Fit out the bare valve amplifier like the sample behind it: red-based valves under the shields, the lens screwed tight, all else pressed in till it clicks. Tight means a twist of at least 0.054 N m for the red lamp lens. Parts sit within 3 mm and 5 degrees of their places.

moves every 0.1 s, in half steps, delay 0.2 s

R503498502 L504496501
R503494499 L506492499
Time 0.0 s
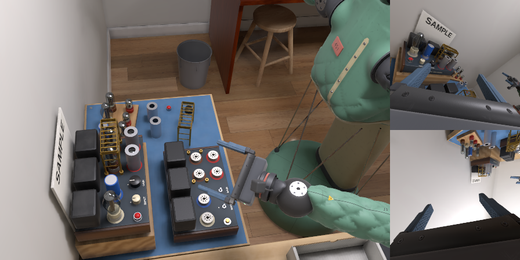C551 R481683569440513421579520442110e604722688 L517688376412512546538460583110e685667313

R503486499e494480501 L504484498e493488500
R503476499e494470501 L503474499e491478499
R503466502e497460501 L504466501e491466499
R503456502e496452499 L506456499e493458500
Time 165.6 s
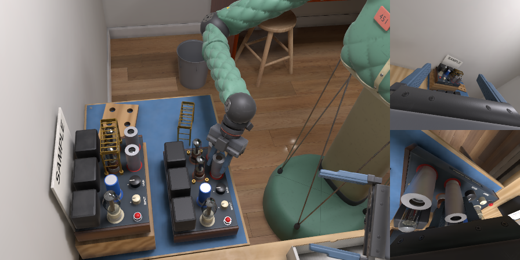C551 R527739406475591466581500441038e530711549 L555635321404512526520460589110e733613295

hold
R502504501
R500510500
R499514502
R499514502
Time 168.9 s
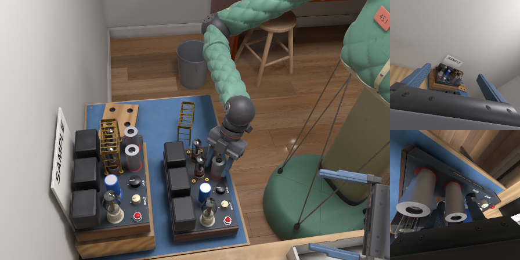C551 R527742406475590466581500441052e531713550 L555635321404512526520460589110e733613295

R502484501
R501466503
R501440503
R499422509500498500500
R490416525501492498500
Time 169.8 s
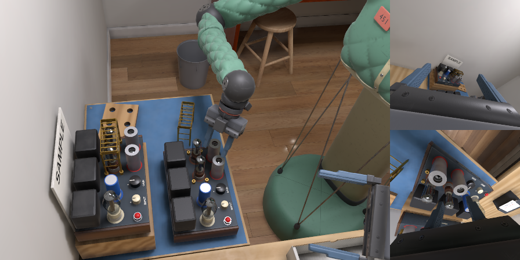C551 R524722413477591466584501446062e526704552 L555635321404512526520460589110e733613295

R448510619513472509500
R452522617504468501500
R457524609497466491500
R458526600492468487500
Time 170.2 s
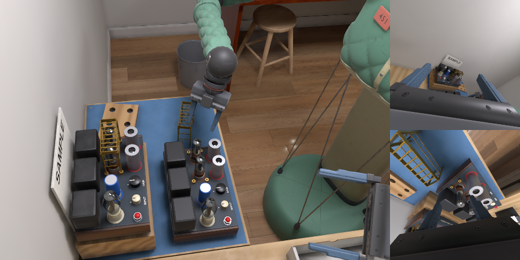C551 R513722437478593469593510465067e526693575 L555635321404512526520460589110e733614295

R466526586492474487500
R475528565494480491500
R482526544498488496500
R490520522500494500500
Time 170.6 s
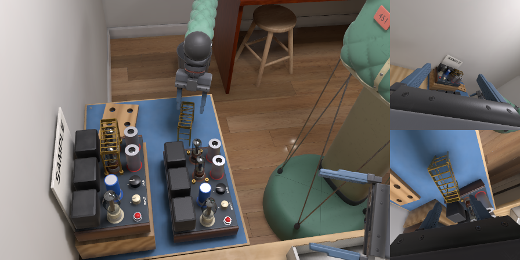C551 R505728456494592462599501486067e533684599 L555635321404512526520460589110e733614295

R496510509
R502504504
hold
hold
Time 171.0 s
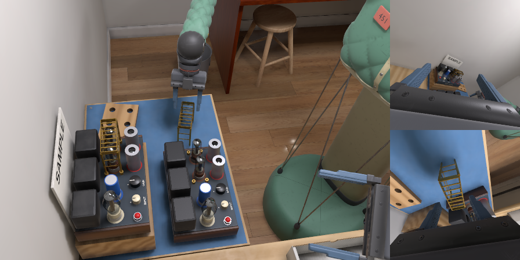C551 R503731460496592461600500490067e536683604 L555635321404512526520460589110e733614295

hold
R500508500
R501520498
R501532491
R501540488e496520481
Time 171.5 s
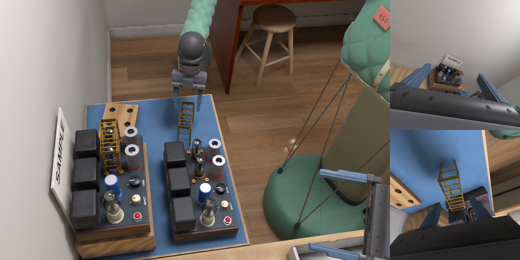C551 R503732460496592461600500490067e536683604 L555635321404512526520460589110e733614295

R501536488
R500526493
R499516497
R500508500
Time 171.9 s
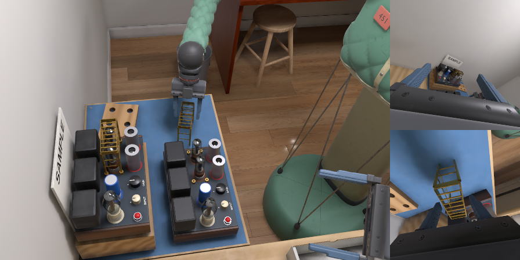C551 R503740458496592461600500490067e536686602 L555635321404512526520460589110e733614295

hold
hold
R501498503498500499466
hold
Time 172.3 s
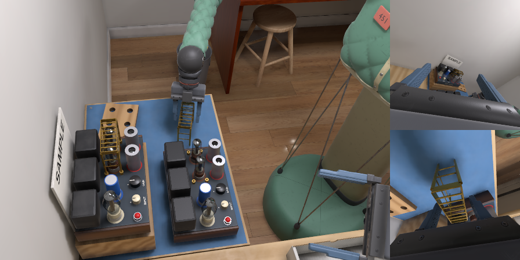C551 R503743457496592461600500490067e536688601 L555635321404512526520460589110e733614295

hold
hold
hold
hold
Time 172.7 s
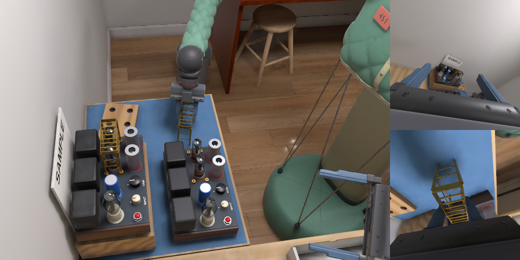C551 R503743457497592461600499490044e537688601 L555635321404512526520460589110e733614295

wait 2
R502484501
R502464501
R501434503
R501406503
R503384495
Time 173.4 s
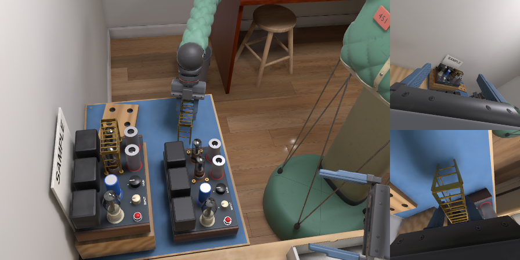C551 R503738457497592461600499490044e536687601 L555635321404512526520460589110e733614295

R506378487500498500500
R510378468501494503500
R512386447504492505500e449480429
R517406422506490509500e440486396
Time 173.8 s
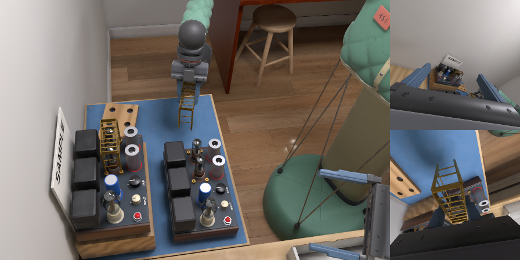C551 R504715455497592461600500491044e532680600 L555635321404512526520460589110e733614295

R519424404507486512500e440492379
R527442390504482505500e447502369
R530460385498480496500e459510372
R529482394494482491500
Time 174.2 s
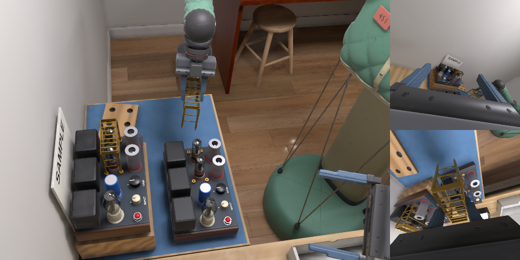C551 R507696437494593464600506500044e521676582 L555635321404512526520460589110e733614295

R525502410492484490500
R519532440496488492500
R510556471
R504562491497498501500
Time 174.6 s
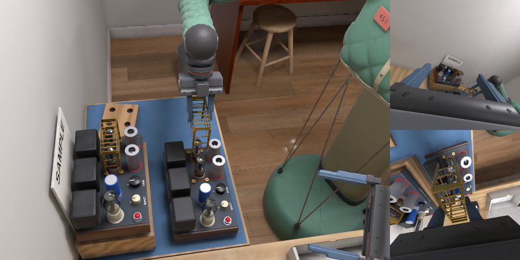C551 R513695415505592462599500513044e515679559 L555635321404512526520460589110e733614295

R500552500
R501532503500500500500
R502516504
hold
